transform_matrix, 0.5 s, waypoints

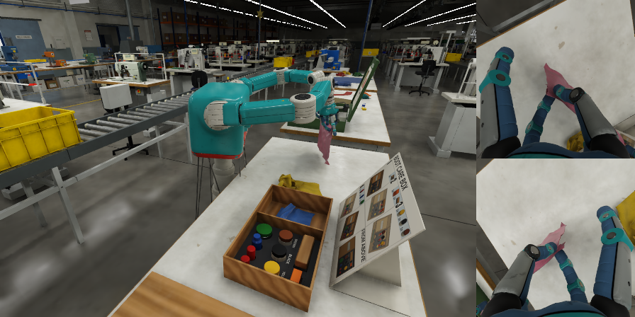R 542 -30 231, 26 0 -97, -97 -1 -26, 0, tips 0 -7 124, 75 0 122, 0 7 124, -76 0 122. L 541 197 229, 27 0 -96, 96 1 27, 0, tips 0 5 124, 75 0 122, 0 -9 124, -75 0 122. Base. Camera 220 -1206 616, -10 90 -43, 99 11 -1
right matrix: 0.009 -0.966 0.259 0.542 -1.000 -0.008 0.004 -0.030 -0.002 -0.259 -0.966 0.231; gripper: 0.000; thumb: 0.000 -0.007 0.124; index: 0.075 0.000 0.122; middle: 0.000 0.007 0.124; ring: -0.076 0.000 0.122
left matrix: -0.012 0.964 0.266 0.541 1.000 0.012 0.004 0.197 0.001 0.266 -0.964 0.229; gripper: 0.000; thumb: 0.000 0.005 0.124; index: 0.075 0.000 0.122; middle: 0.000 -0.009 0.124; ring: -0.075 0.000 0.122
base: 0.000 0.000 0.000

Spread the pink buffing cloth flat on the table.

right matrix: 0.009 -0.966 0.257 0.491 -1.000 -0.008 0.003 -0.031 -0.001 -0.257 -0.966 0.207; thumb: 0.000 0.007 0.116; middle: 0.000 -0.012 0.112; ring: -0.075 0.000 0.122
left matrix: -0.012 0.966 0.259 0.490 1.000 0.012 0.001 0.197 -0.002 0.259 -0.966 0.204; thumb: 0.000 -0.009 0.115; middle: 0.000 0.011 0.112; ring: -0.075 0.000 0.121
